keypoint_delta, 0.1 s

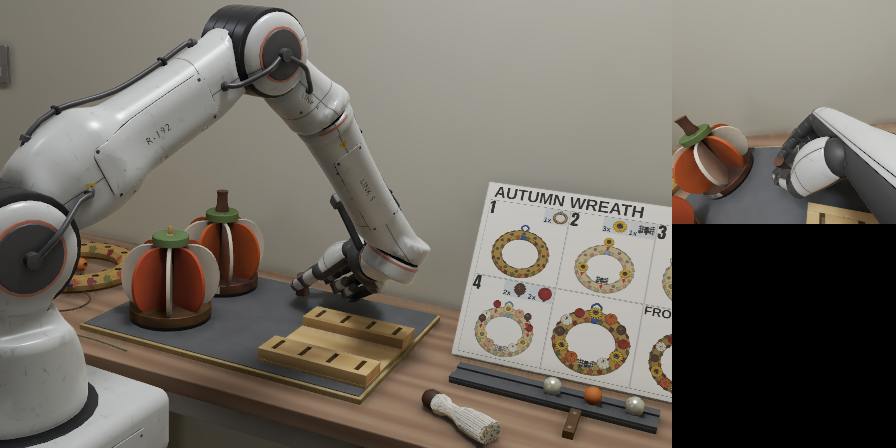R -29 504 1392, -73 58 37, 45 0 89, 2, tips 21 50 176, 25 86 178, 7 61 100, -14 57 90, -30 56 81. Base. Camera 1365, 1 27 96, 100 -5 0

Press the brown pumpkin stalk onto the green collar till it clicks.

R474471494495498490489499483t502513496i501487496m501500496r500500496l501501497 B500500500
